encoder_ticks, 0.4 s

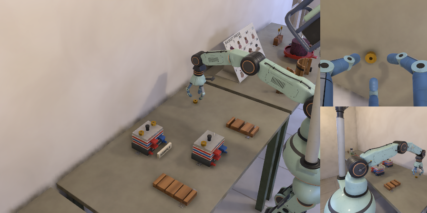R joints 4 64 41 0 68 -104, 695 -48 66, 3 0 -100, -16 99 -1, 56, tips 0 -36 146, 31 18 146, -31 18 146. Torso joints 308. Base. Camera -301 1522 1269, 52 -63 -57, -78 -62 -2
2093,2778,2511,2053,2820,869,56,0,-36,146,31,18,146,-31,18,146,308,0,0,2048

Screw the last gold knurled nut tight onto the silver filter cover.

2096,2805,2468,2055,2820,843,56,0,-36,146,31,18,146,-32,18,146,308,0,0,2048
